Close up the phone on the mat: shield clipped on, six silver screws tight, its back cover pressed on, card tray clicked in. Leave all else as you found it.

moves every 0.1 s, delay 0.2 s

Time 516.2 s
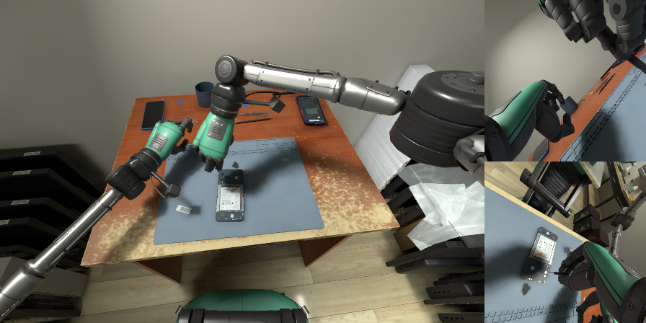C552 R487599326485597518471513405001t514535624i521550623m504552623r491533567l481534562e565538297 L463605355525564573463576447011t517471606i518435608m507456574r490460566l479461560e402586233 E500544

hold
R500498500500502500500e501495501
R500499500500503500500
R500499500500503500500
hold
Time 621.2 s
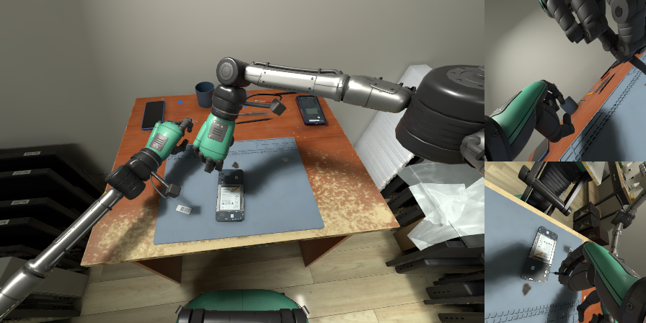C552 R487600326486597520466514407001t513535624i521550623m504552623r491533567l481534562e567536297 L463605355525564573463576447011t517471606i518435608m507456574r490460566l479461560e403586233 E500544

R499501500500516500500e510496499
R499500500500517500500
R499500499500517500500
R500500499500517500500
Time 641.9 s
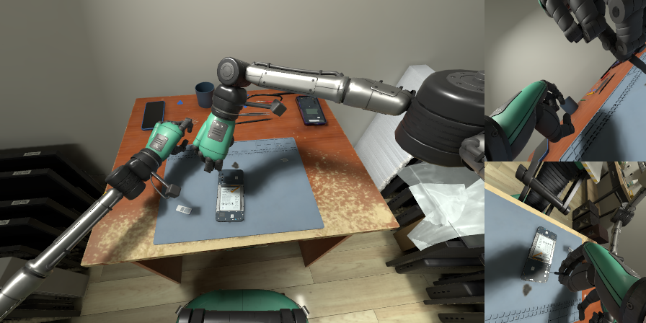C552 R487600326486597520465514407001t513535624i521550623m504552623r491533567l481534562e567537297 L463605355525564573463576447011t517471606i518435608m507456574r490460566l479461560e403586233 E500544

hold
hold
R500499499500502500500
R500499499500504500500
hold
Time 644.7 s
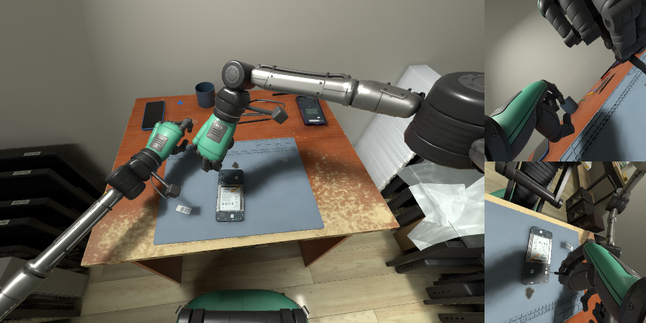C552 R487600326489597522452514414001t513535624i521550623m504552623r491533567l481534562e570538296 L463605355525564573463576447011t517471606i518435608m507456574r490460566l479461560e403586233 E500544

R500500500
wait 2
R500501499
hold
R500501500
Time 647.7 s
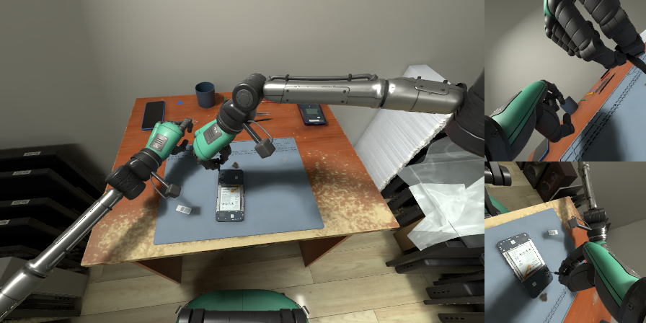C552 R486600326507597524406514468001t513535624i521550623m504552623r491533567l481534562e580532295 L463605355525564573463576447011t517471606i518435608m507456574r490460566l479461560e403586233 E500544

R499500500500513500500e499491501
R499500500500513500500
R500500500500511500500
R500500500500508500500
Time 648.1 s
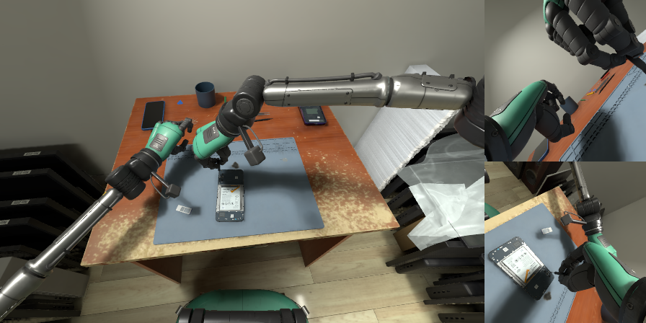C552 R486600326511597522402515486001t513535624i521550623m504552623r491533567l481534562e580528295 L463605355525564573463576447011t517471606i518435608m507456574r490460566l479461560e402586233 E500544

R500500500500505500500
hold
hold
hold
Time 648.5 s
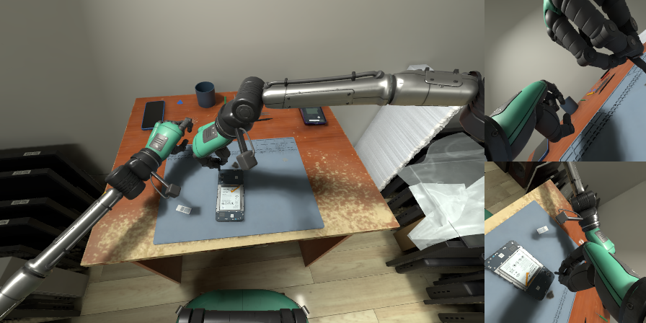C552 R486600325513597521401514494001t513535624i521550623m504552623r491533567l481534562e580527295 L463605355525564573463576447011t517471606i518435608m507456574r490460566l479461560e402586233 E500544

R499500499500503500500
R499501499500506500500
R499501500500509500500
R499500500500511500500
R499500500500513500500
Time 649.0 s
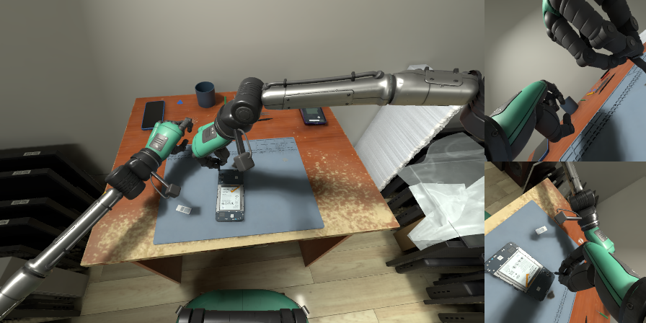C552 R486600325514597520401514499001t513535624i521550623m504552623r491533567l481534562e580527295 L463605355525564573463576447011t517471606i518435608m507456574r490460566l479461560e402585233 E500544

R499500500500513500500
R499501500500513500500e496495501
R499501500500513500500
R500500500500511500500
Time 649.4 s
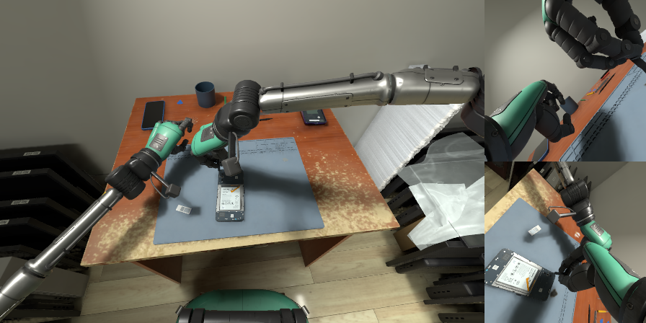C552 R485600325518597517403514519001t513535624i521550623m504552623r491533567l481534562e579525295 L463605355525564573463576447011t517471606i518435608m507456574r490460566l479461560e402585233 E500544

R500500501500509500500
R500500501500505500500
hold
hold
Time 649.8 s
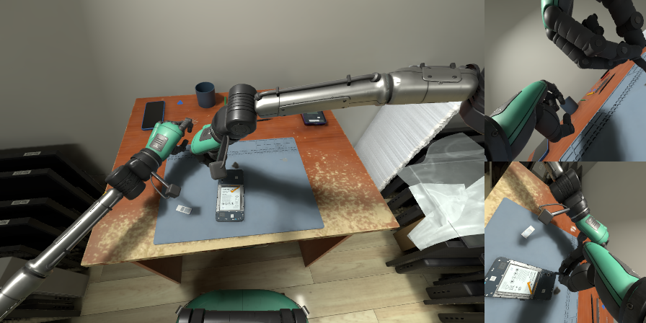C552 R485600326520597515406515531001t513535624i521550623m504552623r491533567l481534562e578525295 L463605355525564573463576447011t517471606i518435608m507456574r490460566l479461560e403586233 E500544

R501500500500503500500
R501501500500506500500
R500501501500510500500
R499500500500512500500
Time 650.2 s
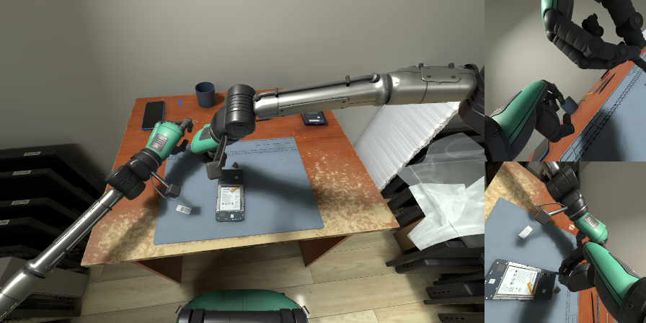C552 R486600326520597513408514536001t513535624i521550623m504552623r491533567l481534562e578525295 L463605355525564573463576447011t517471606i518435608m507456574r490460566l479461560e403586233 E500544

R499500500500513500500
R500500500500513500500
R500501501500513500500e494498502
R500501501500513500500
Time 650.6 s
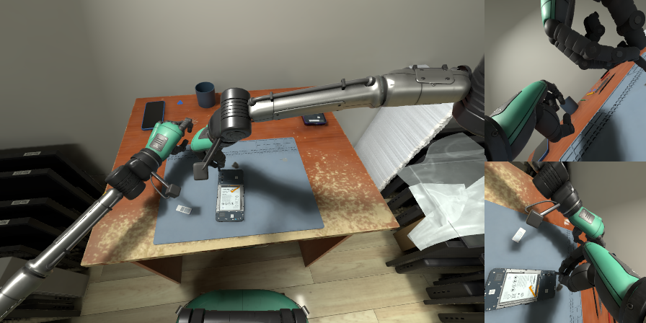C552 R485600326522597510415514550001t513535624i521550623m504552623r491533567l481534562e576525296 L463605355525564573463576447011t517471606i518435608m507456574r490460566l479461560e403586233 E500544

R500500501500511500500
R500500500500508500500
R500500500500505500500
hold
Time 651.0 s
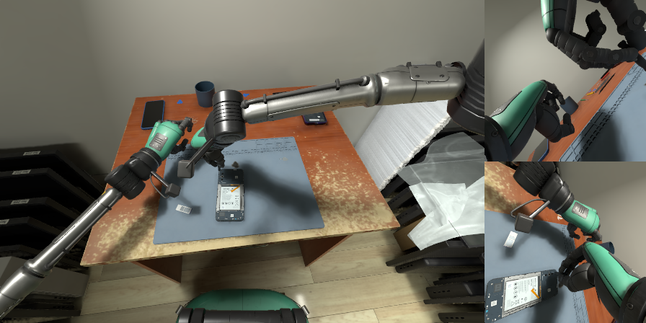C553 R486600326523597506423514563001t513535624i521550623m504552623r491533567l481534562e574524296 L463604354525564573463576447011t517471606i518435608m507456574r490460566l479461560e402585233 E500544

hold
R500501500500503500500
R500501501500506500500
R500500501500510500500
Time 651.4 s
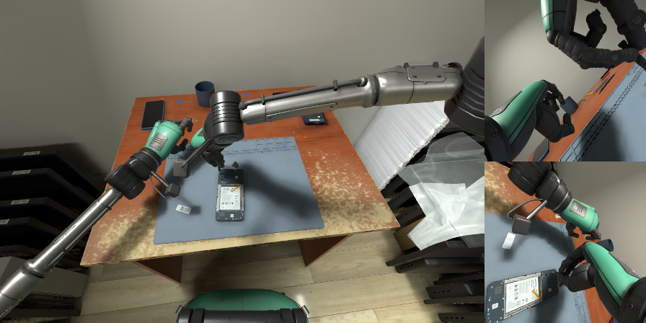C553 R485600326524597505426514566001t513535624i521550623m504552623r491533567l481534562e573525296 L463604354525564573463576447011t517471606i518435608m507456574r490460566l479461560e402585233 E500544

R500500501500512500500
R500500500500513500500
R500501500500513500500
R500501500500513500500
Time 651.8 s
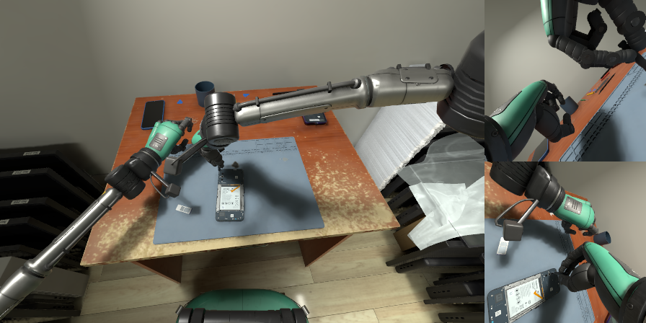C553 R486600326524597502436514576001t513535624i521550623m504552623r491533567l481534562e571525297 L463605354525564573463576447011t517471606i518435608m507456574r490460566l479461560e402585233 E500544

R499500501500512499500
R500500501500511499500e491498501
R500500501500509500500
hold
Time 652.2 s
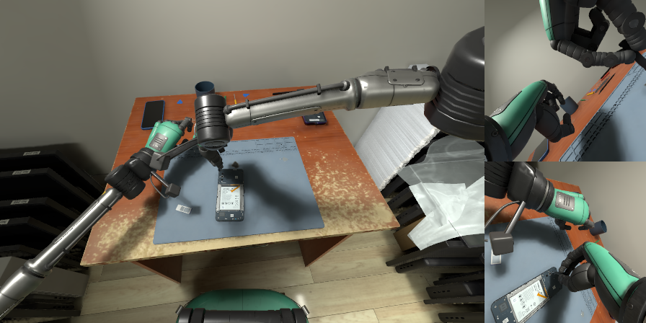C552 R485600326525597498450515586001t513535624i521550623m504552623r491533567l481534562e568526298 L463605355525564573463576447011t517471606i518435608m507456574r490460566l479461560e402585233 E500544

hold
hold
R500501500500503500500
R501501500500507500500
R501500501500510500500
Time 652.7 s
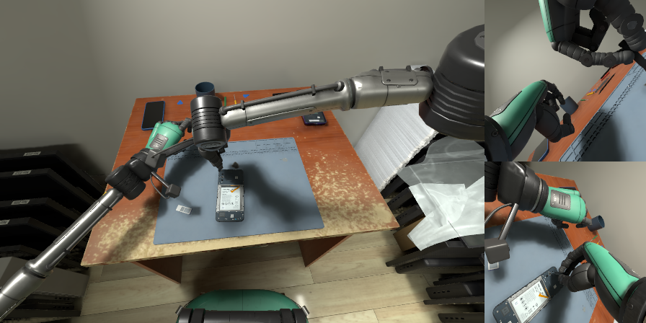C552 R485600326524597497454514588001t513535624i521550623m504552623r491533567l481534562e567526298 L463605355525564573463576447011t517471606i518435608m507456574r490460566l479461560e403586233 E500544

R501500501500512500500
R500500501499513500500
R500500500499513500500
R500500501500513500500
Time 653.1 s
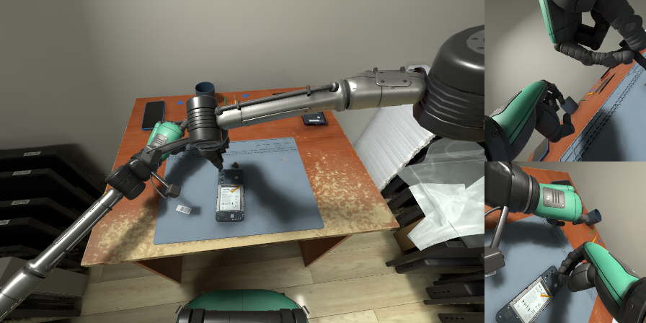C552 R486600327523597493467514593001t513535624i521550623m504552623r491533567l481534562e565527298 L463605355525564573463576447011t517471606i518435608m507456574r490460566l479461560e403586233 E500544

R500500501500512500500
R500500500500511500500e491499501
R500500500500509499500
R500500500
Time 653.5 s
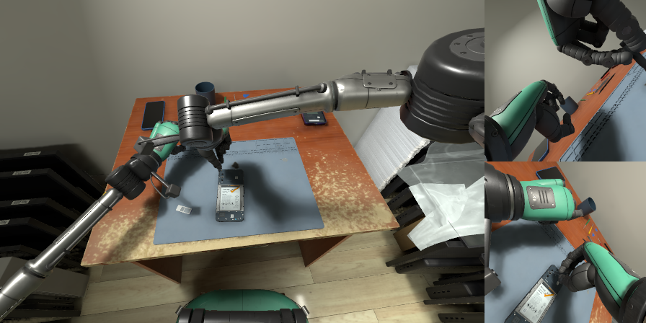C552 R486600327521597488486515598001t513535624i521550623m504552623r491533567l481534562e561528298 L463605355525564573463576447011t517471606i518435608m507456574r490460566l479461560e402586233 E500544

hold
hold
R500499500500501500500
R499497501
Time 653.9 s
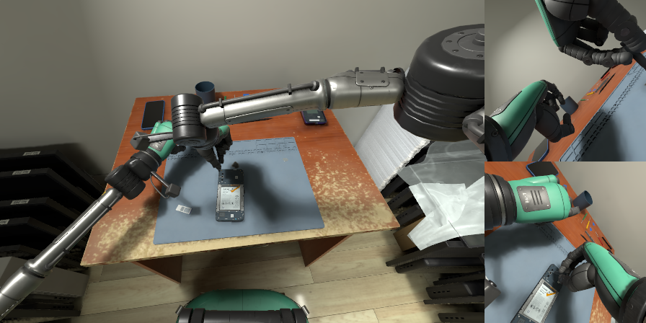C552 R486600327522597488490515598001t513535624i521550623m504552623r491533567l481534562e560527298 L463605354525564573463576447011t517471606i518435608m507456574r490460566l479461560e402585233 E500544

R498497501500498500500
R499497500500492500500
R500498498500481500500
R500498498500470500500
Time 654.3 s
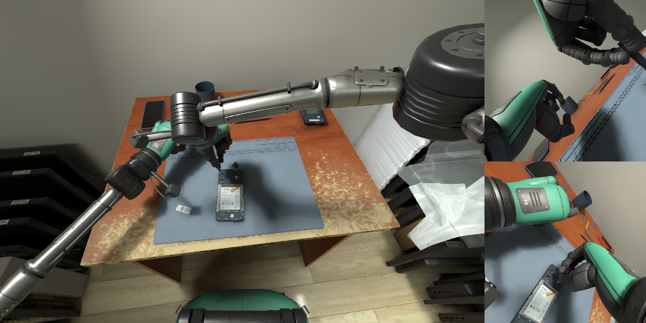C552 R485599327522597488489515598001t513535624i521550623m504552623r491533567l481534562e560527298 L462605355525564573463576447011t517471606i518435608m507456574r490460566l479461560e402585233 E500544

R500499497500458500500e526493497
R500500496500449500500
R501500495500443501500e533494493
R502500496500443501500e529496493
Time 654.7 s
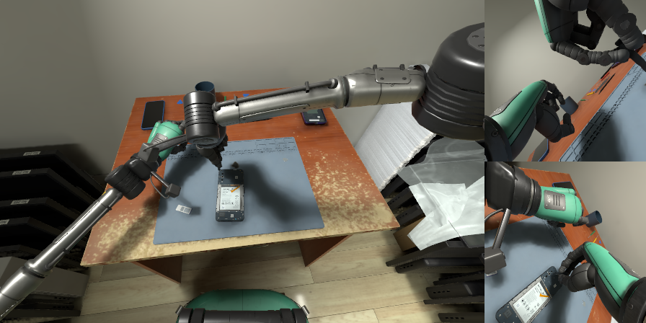C552 R485599326526597499446516583001t513535624i521550623m504552623r491533567l481534562e570525297 L463605355525564573463576447011t517471606i518435608m507456574r490460566l479461560e402585233 E500544

R502499498500447501500e521493494
R502500498500451501500
R502498499500453501500
R503500499500454501500
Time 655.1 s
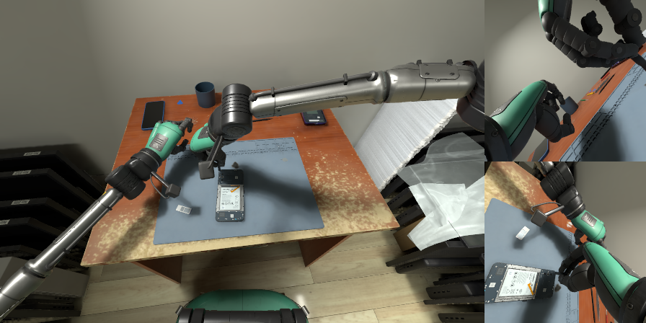C552 R486599325520597516404516523001t513535624i521550623m504552623r491533567l481534562e578523295 L463605355525564573463576447011t517471606i518435608m507456574r490460566l479461560e402586233 E500544

R503500499500453500500
R503500500500449500500
R503500500500445500500
R503500501500442501500
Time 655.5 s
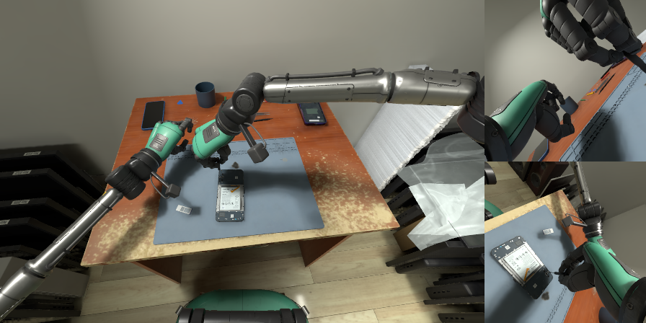C552 R486599325503597525413515452001t513535624i521550623m504552623r491533567l481534562e578532295 L463605355525564573463576447011t517471606i518435608m507456574r490460566l479461560e402586233 E500544

R503500501500443500500e465509507
R502500501500451500500
R501500502500462500500
R501500501500479499500
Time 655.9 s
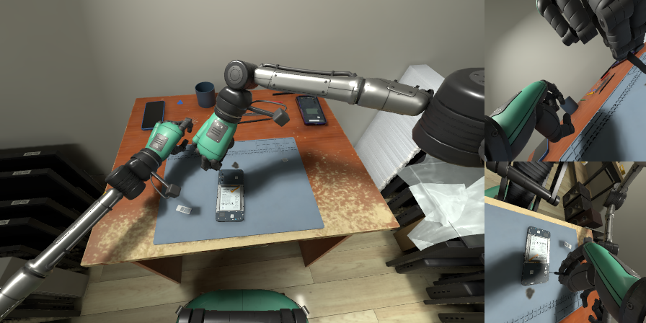C552 R487599326486597521463514408001t513535624i521550623m504552623r491533567l481534562e567537297 L463605355525564573463576447011t517471606i518435608m507456574r490460566l479461560e402586233 E500544

R501500501501494499500
R500501500501504499500
R500501500500507500500
R500500499500505500500
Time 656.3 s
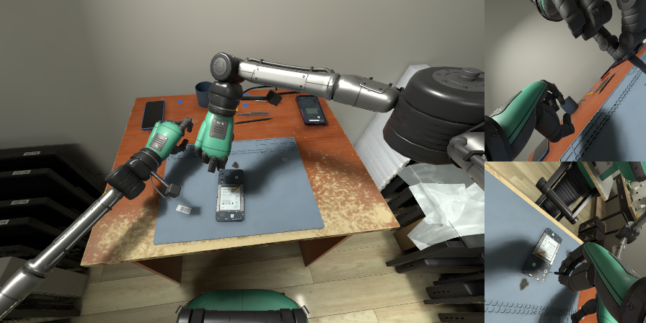C552 R487599326482597517485515402001t513535624i521550623m504552623r491533567l481534562e563537297 L463605354525564573463576447011t517471606i518435608m507456574r490460566l479461560e403585233 E500544

hold
hold
R500500500
hold
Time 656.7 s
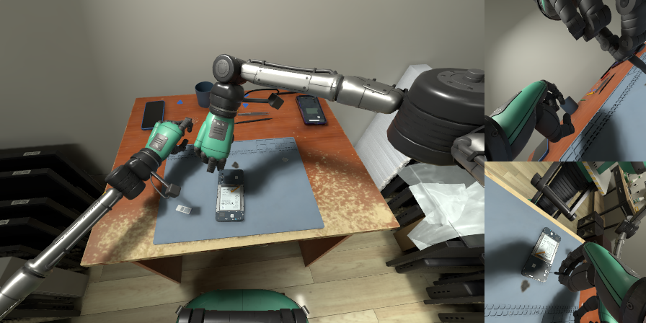C552 R487599326483597518481515403001t513535624i521550623m504552623r491533567l481534562e564537297 L463605355525564573463576447011t517471606i518435608m507456574r490460566l479461560e402585233 E500544

R500500500500501500500
R500500500500503500500e502497500
R500501500500504500500
R500500500
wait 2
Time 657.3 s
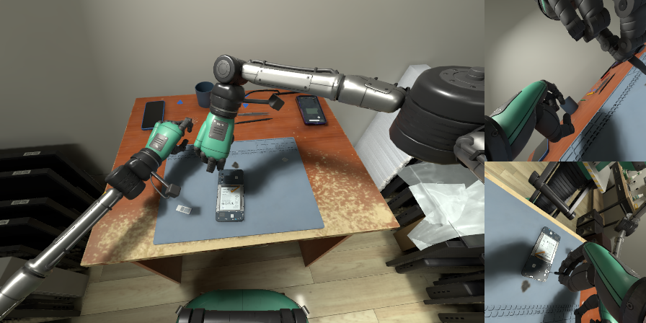C552 R487600326483597519477515404001t513535624i521550623m504552623r491533567l481534562e565537297 L463605355525564573463576447011t517471606i518435608m507456574r490460566l479461560e402585233 E500544

R500500499500502500500
R499500499500503500500
R499500499500503500500
hold
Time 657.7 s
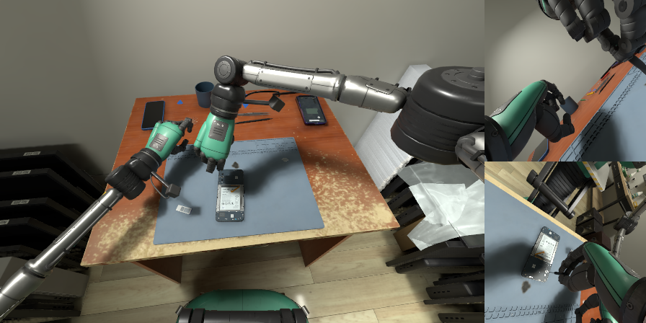C552 R487600326484597519474515404001t513535624i521550623m504552623r491533567l481534562e565537297 L463605355525564573463576447011t517471606i518435608m507456574r490460566l479461560e403586233 E500544

hold
R501499500500502500500
R501499500500503500500
R500500500500503500500
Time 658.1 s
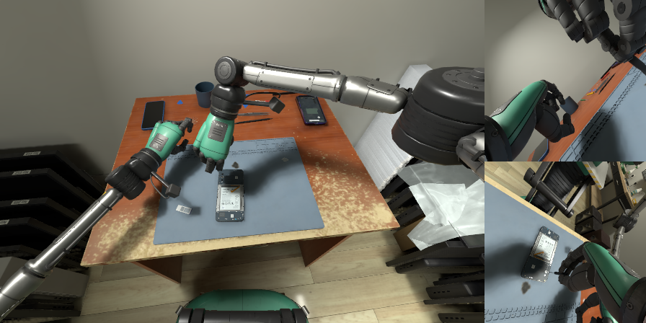C552 R487600326484597519473515405001t513535624i521550623m504552623r491533567l481534562e566537297 L463605355525564573463576447011t517471606i518435608m507456574r490460566l479461560e402586233 E500544

hold
R500500499
hold
hold
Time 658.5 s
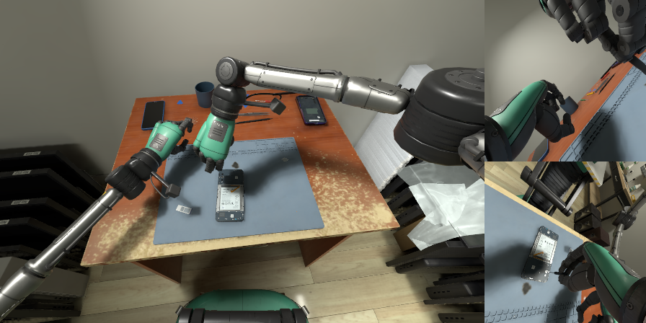C552 R487600326485597520470515406001t513535624i521550623m504552623r491533567l481534562e566537297 L463605355525564573463576447011t517471606i518435608m507456574r490460566l479461560e402586233 E500544

hold
R500499500500502500500
R500499500500503500500
R500500500500503500500
R500500500
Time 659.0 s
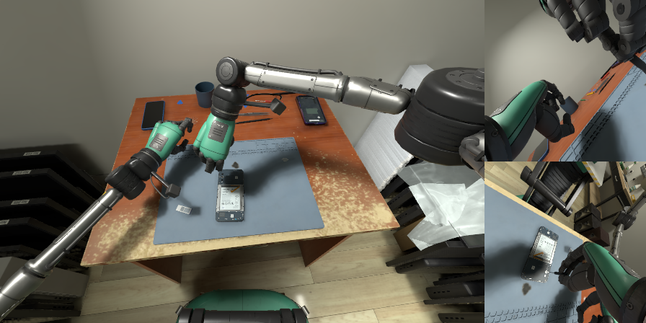C552 R487600326485597520469515406001t513535624i521550623m504552623r491533567l481534562e567537297 L463605355525564573463576447011t517471606i518435608m507456574r490460566l479461560e402586233 E500544

hold
hold
hold
R500500500
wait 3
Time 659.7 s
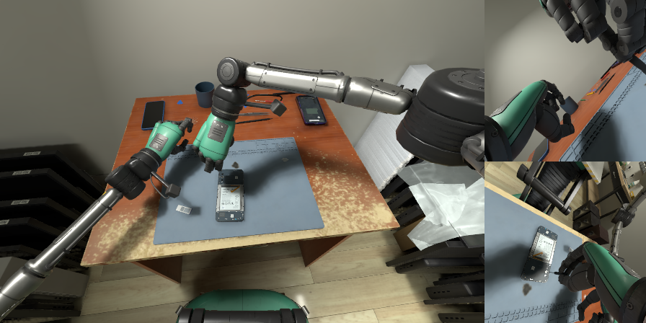C552 R487600326485597520467515407001t513535624i521550623m504552623r491533567l481534562e567537297 L463605355525564573463576447011t517471606i518435608m507456574r490460566l479461560e402586233 E500544

R500501500
hold
hold
hold
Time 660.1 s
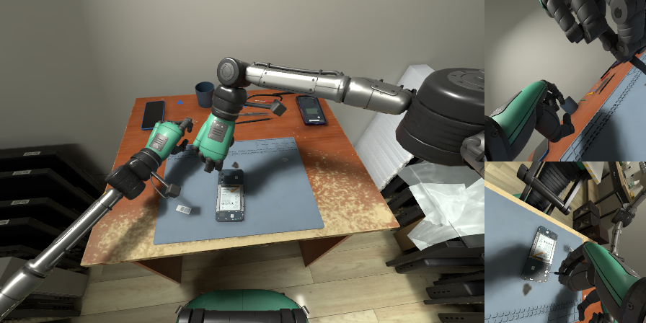C552 R487600326485597520467515407001t513535624i521550623m504552623r491533567l481534562e567537297 L463605355525564573463576447011t517471606i518435608m507456574r490460566l479461560e402586233 E500544

R500501499500504500500
R500501499500508500500
R499501499500511500500
R499500499500513500500
R499500500500515500500e510496499
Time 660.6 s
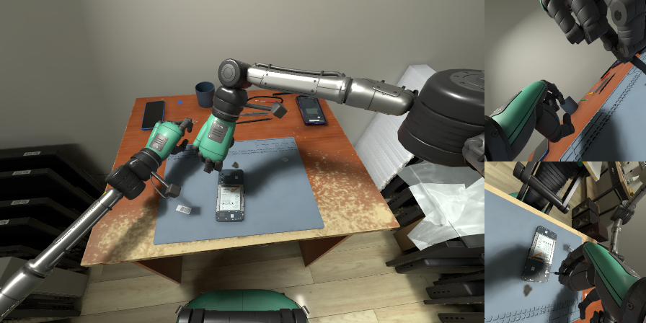C552 R487600326487597521461515409001t513535624i521550623m504552623r491533567l481534562e569537297 L463605355525564573463576447011t517471606i518435608m507456574r490460566l479461560e403586233 E500544

R499501500500516500500
R499501499500516500500
R499500499500515500500
R499500500500513500500
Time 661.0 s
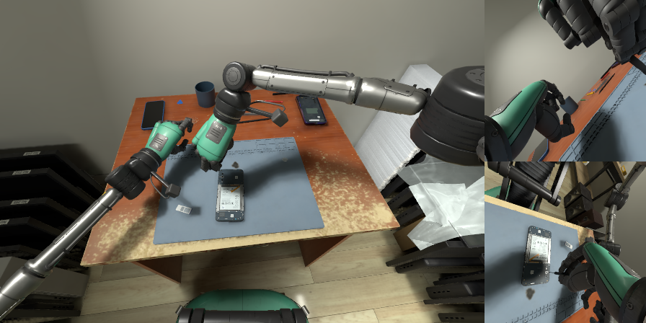C552 R486600326492597524443515419001t513535624i521550623m504552623r491533567l481534562e573536296 L463605355525564573463576447011t517471606i518435608m507456574r490460566l479461560e402585233 E500544

R500500500500510500500
R500500500500506500500
hold
hold
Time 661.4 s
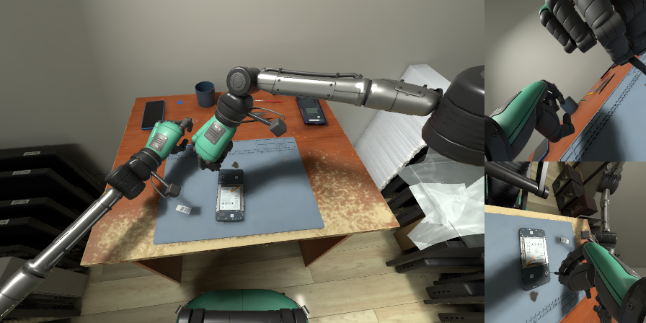C552 R486600325496597525430515430001t513535624i521550623m504552623r491533567l481534562e575535296 L463605355525564573463576447011t517471606i518435608m507456574r490460566l479461560e402585233 E500544

hold
R500501499500503500500
R500501499500508500500
R499500500500512500500e505494499
R499500501500514500500
